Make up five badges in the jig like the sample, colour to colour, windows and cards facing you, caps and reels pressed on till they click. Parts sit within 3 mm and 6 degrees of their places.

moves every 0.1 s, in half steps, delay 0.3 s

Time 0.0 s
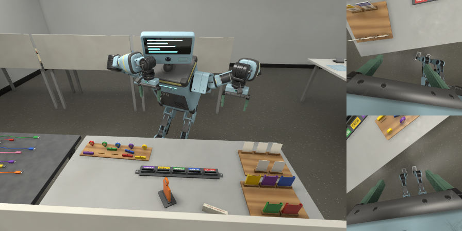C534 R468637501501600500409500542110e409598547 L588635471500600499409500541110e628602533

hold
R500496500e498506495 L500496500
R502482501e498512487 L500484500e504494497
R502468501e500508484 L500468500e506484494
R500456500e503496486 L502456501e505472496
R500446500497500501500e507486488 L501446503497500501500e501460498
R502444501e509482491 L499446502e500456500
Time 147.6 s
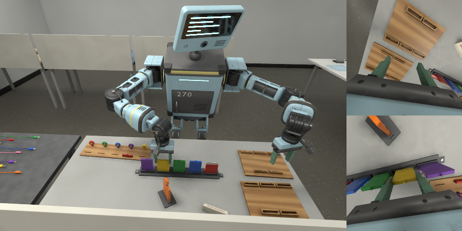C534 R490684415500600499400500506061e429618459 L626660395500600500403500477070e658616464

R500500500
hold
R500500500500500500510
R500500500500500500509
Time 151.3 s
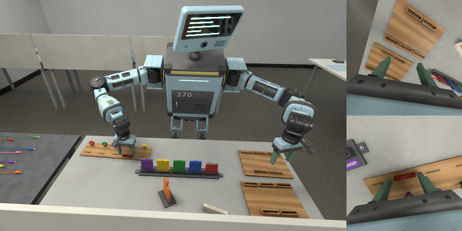C534 R436700444500600500401500513070e394618502 L626660395500600500403500477070e658616464

hold
hold
hold
R500500500500500500482
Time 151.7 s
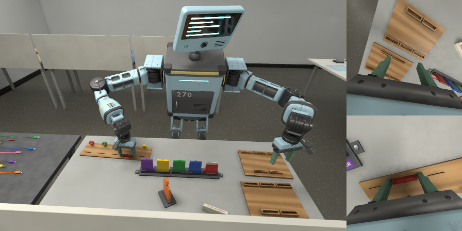C534 R436703444500600500401500513070e395619501 L626660395500600500403500477070e658616464

hold
hold
hold
R501490498
R504470497
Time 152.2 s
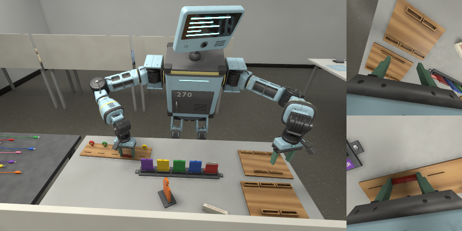C534 R436703444500600500401500513061e394619501 L626660395500600500403500477070e658616464

R524454493e501482489
R555450487
R582454479502498501500
R599466475
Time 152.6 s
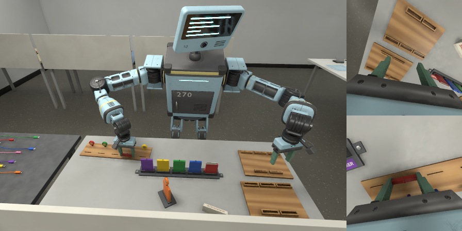C534 R436700444500600500401500513061e394618502 L626660395500600500403500477070e658616464

R607474472500498500500
R607478472e552500419
R606480474500498500500
R607480472500496500500
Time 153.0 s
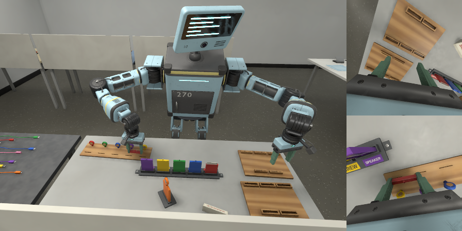C534 R452691439499600500401499512061e399617490 L626660395500600500403500477070e658616464

R607482472
R607480472499498497500e577498431
R607480472e582494435
R607478472500498500500e589496439
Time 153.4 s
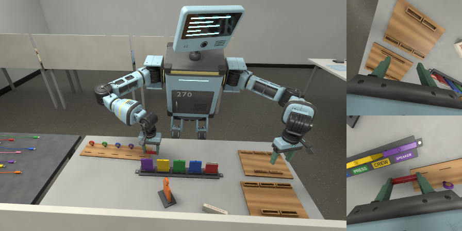C534 R476686433499600500401499510061e412618473 L626660395500600500403500477070e658616464

R607478472500496500500e594496447
R607478472e597494453
R607480472e600494460
R606482474498498499500e601496467
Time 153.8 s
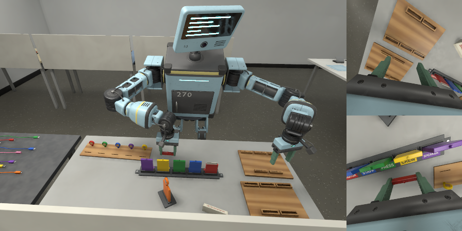C534 R499682427500600500400500509061e430617458 L626660395500600500403500477070e658616464

R605480471e603492475
R602480472500498500500e604492482
R596482475500498500500e600492489
R588490478498498499500e591496496
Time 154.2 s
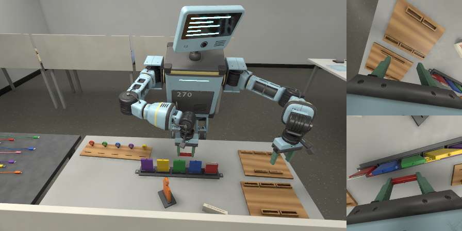C534 R522678421500600500400500507061e452616449 L626660395500600500403500477070e658616464

R572498481498498499500
R556508485
R538516489
R522518494
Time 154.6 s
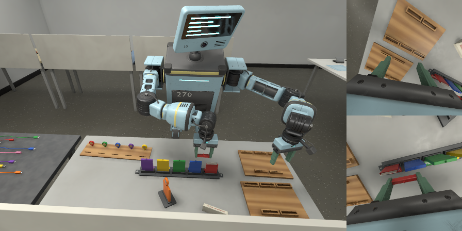C534 R543674415500600500400500506061e474615446 L626660395500600500403500477070e658616464

R509518496
R504512497
R500506500
hold
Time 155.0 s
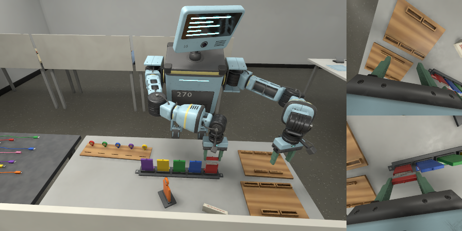C534 R552677412500600500400500505061e484616448 L626660395500600500403500477070e658616464

R499502502
hold
R500500500
R500502500
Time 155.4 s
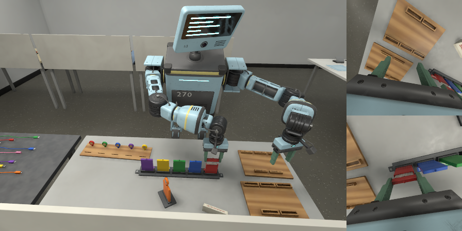C534 R553678412500600500400500505061e485617448 L626660395500600500403500477070e658616464

R502506501497500501500
R502510501496500500500
R502514501
R500516500
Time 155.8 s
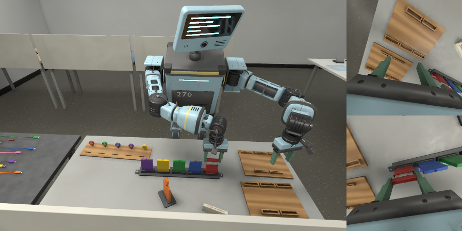C534 R553679412500600500400500506061e485617448 L626660395500600500403500477070e658616464

R500518500
R500518500
R500520500
R500518500
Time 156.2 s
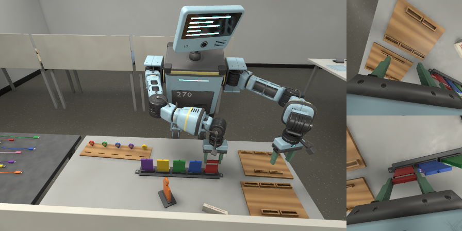C534 R553682413500600498400500505061e485619448 L626660395500600500403500477070e658616464

R500522500
R500524500
hold
R500518500
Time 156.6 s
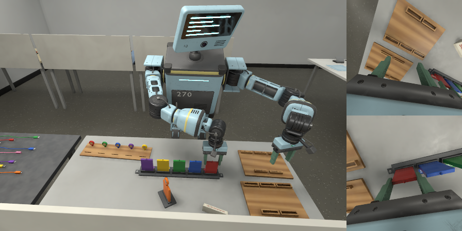C534 R553684413500600498400500506061e485620448 L626659395500600500403500477070e658616464

R500504500
R500498500
Re501490498
hold
